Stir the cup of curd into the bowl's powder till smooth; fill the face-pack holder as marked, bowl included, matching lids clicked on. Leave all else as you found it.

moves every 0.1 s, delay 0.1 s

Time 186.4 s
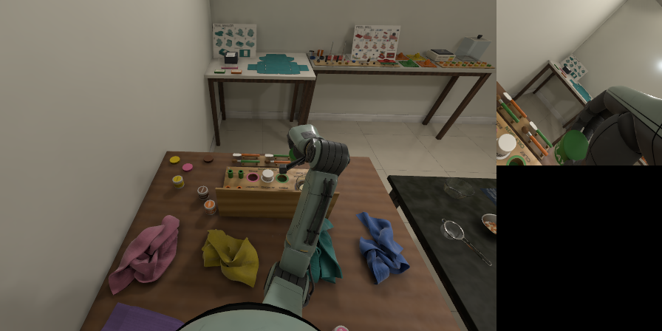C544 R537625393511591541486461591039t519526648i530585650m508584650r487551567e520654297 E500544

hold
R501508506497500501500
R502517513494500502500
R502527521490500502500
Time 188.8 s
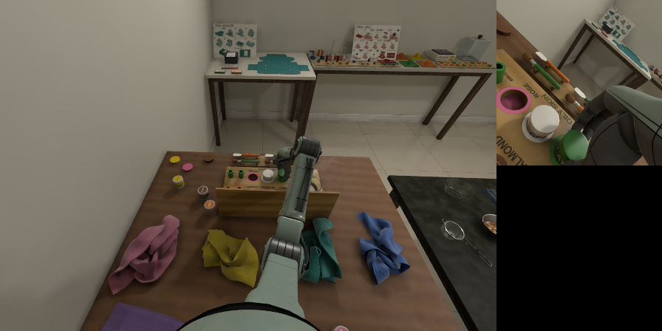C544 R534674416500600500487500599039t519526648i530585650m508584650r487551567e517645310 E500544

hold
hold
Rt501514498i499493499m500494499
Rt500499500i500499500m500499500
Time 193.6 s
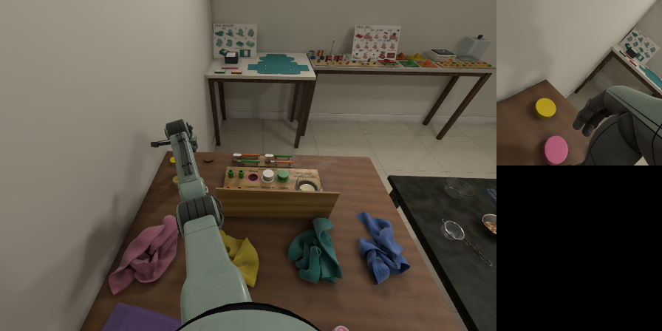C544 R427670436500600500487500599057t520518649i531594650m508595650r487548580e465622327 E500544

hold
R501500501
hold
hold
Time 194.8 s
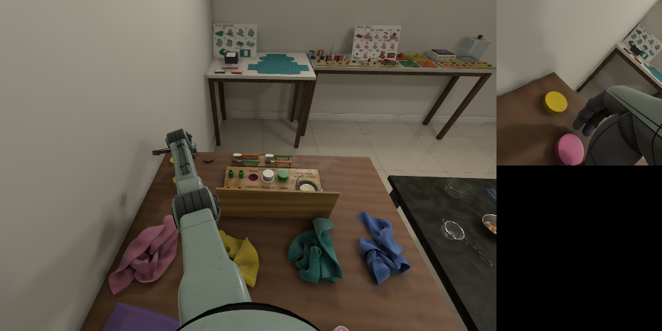C544 R424682438500600499487501599057t520518649i531594650m508595650r487548580e463617329 E500544

hold
R500500500
hold
hold
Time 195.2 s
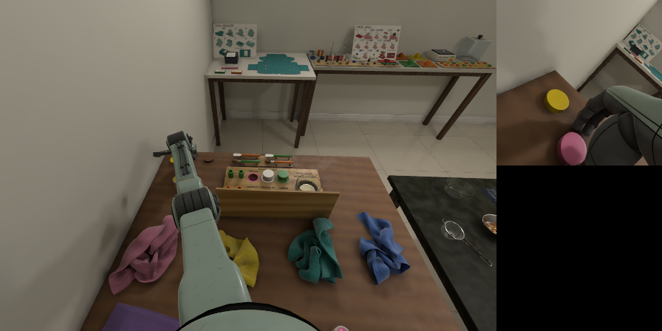C544 R424684438500600500487500599057t520518649i531594650m508595650r487548580e463617329 E500544

hold
Rt500504500i500497500m500496500
Rt500505500i500495500m500495500
Rt500505500i500495500m500494500
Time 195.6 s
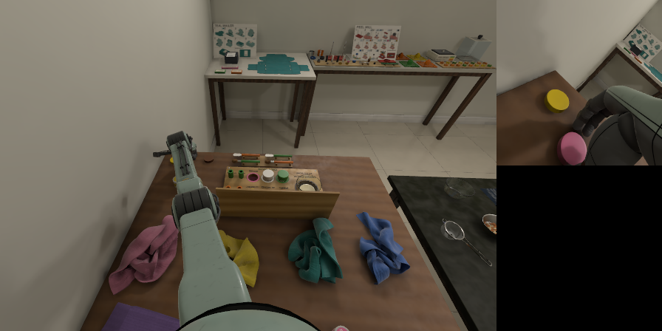C544 R424684438500600500487500599053t520520649i531592650m508593650r487548580e463617329 E500544

Rt500504500i500495500m500494500
Rt500504500i500495500m500494500
Rt500504500i500495500m500494500
Rt500499500i500501500m500494500
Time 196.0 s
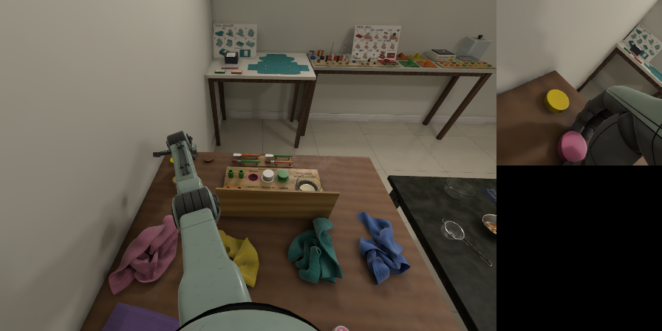C544 R424684438500600500487500599043t520524649i531587650m508585650r487548580e463617329 E500544

Rt500505499i500498499m500498499
Rt501516497i499493499m500494498r500500497
Rt502527494i499488498m499490496r500500496
R500495500t502528493i498487497m499488495
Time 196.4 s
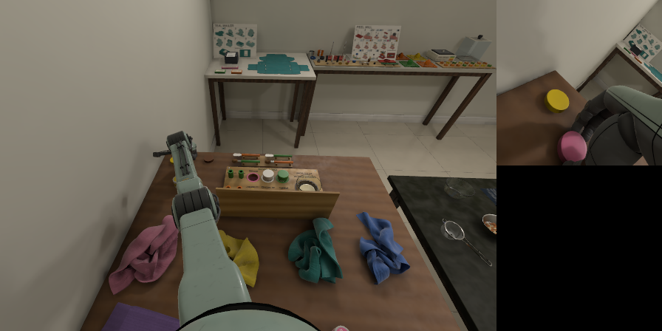C544 R424684438500600500487500599041t520525649i531586650m508584650r487548578e463617329 E500544

R500486500t502528493i498485496m499487495r500500497
R500478499t502527493r500500497
R501473498i499485497r500500497
R503473493r500501497
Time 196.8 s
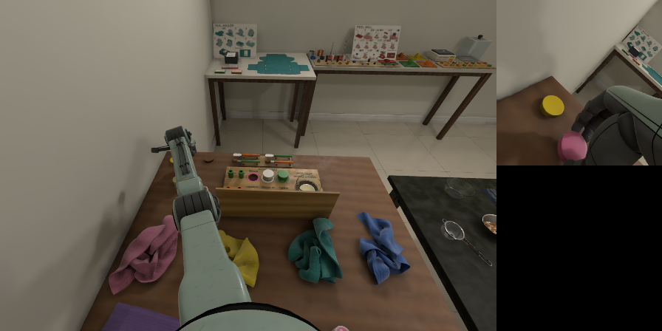C544 R424677438500600500487500599039t519526649i531586650m508583649r487549574e463618328 E500544

R505475487r500501497
R507479481
R509483475500501500500r500501497
R511487471
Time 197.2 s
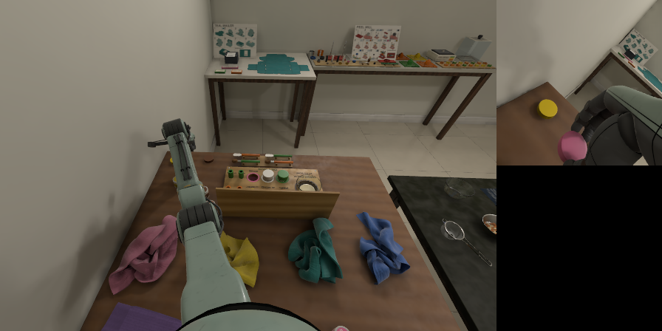C544 R427666432500600501487499599039t519526649i531586650m508583649r487550571e465626324 E500544

R512489469
R514492465r500501498
R515495460
R516499457
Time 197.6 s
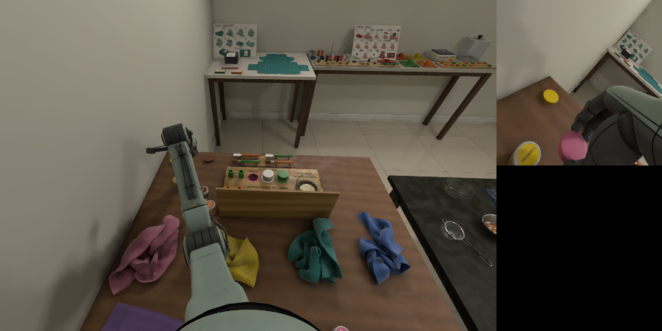C544 R433661417500600501488499599039t519526649i531586650m508583649r487551568e468639315 E500544

R516503454
R516507456
R514511460
R511512470
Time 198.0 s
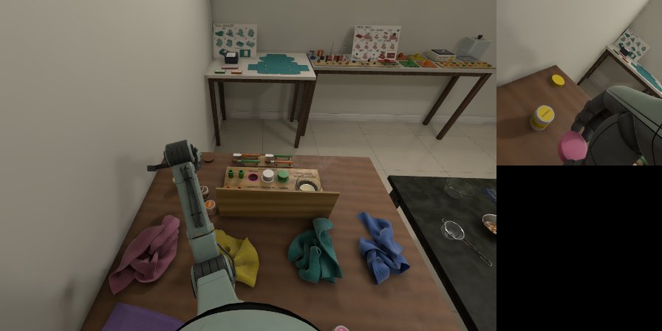C544 R440663397500600502488498599039t519526649i531586650m508583649r487551567e473652302 E500544

R507510481
R503506491
R501503497
R500500499499499500500
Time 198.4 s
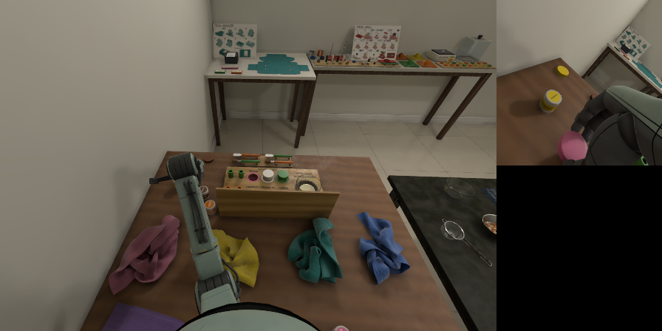C544 R442666390500600501488499599039t519526649i531586650m508583649r487551567e476658294 E500544

hold
hold
hold
R500498501
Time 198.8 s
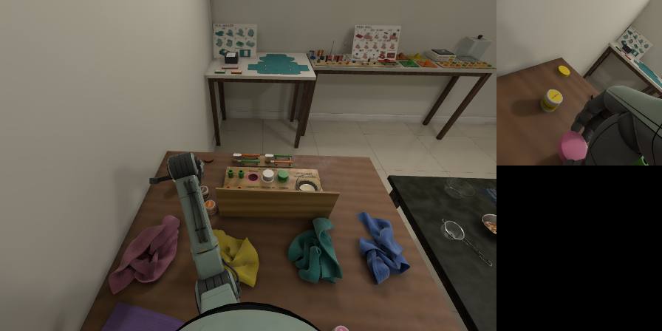C544 R442666389500600500487500599039t519526649i531586650m508583649r487551567e476658294 E500544

R500492501e500492500
R500485500e500484499
R500480499e500480499
R500476499e499479501
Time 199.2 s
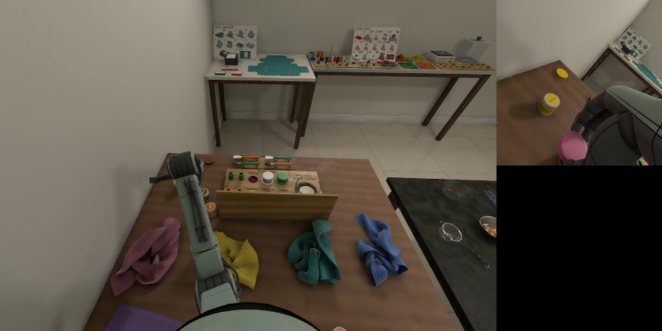C544 R442666390500600500487500599039t519526649i531586650m508583649r487551567e476659294 E500544

R500475500e499478503
R500478501e499479501
R501480500t503527493i497484496m500488496r500501500e500480500
R501481500e500480500
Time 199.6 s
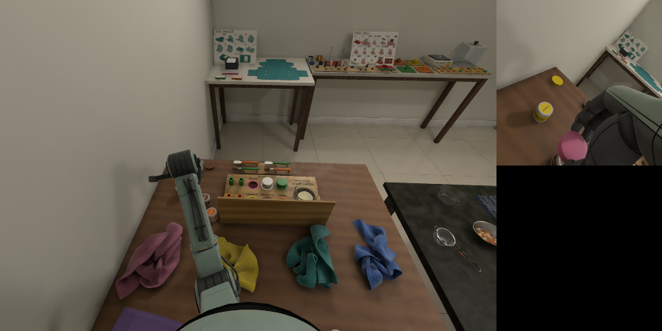C544 R442664390500600500487500599039t519526649i531586650m508583649r487551567e476658295 E500544

R500481500e500480500
R500480500e500480500
R500481499e500480499
R500480500e500480499
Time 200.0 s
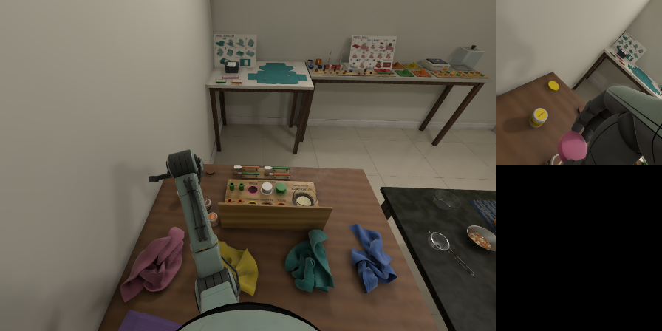C544 R442664390500600500487500599039t519526649i530586650m508583649r487552567e476658295 E500544

R500479500e500479500
R500479500e500479500
R500481500e500480499
R500484500e500481498
